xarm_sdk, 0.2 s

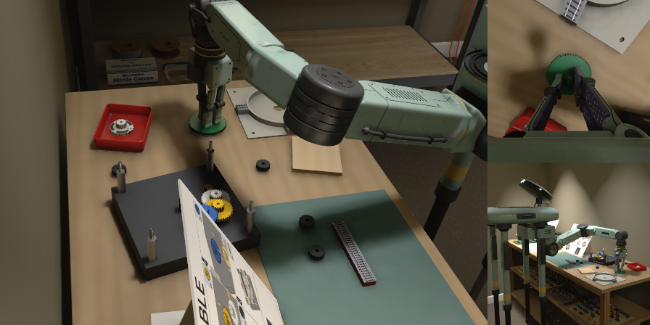R 657 -299 31, 0 0 -100, -45 89 0, 18. Base. Camera 880 662 703, -24 -74 -63, -96 25 7
arm.set_servo_cartesian([657.3, -298.9, 30.6, -179.9, 0.1, -153.2])
arm.set_gripper_position(125)
base.move(0.0, 0.0, 0.0)

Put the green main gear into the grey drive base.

arm.set_servo_cartesian([657.2, -298.8, 43.9, -179.9, 0.1, -153.2])
arm.set_gripper_position(0)
base.move(0.0, -0.2, 0.0)
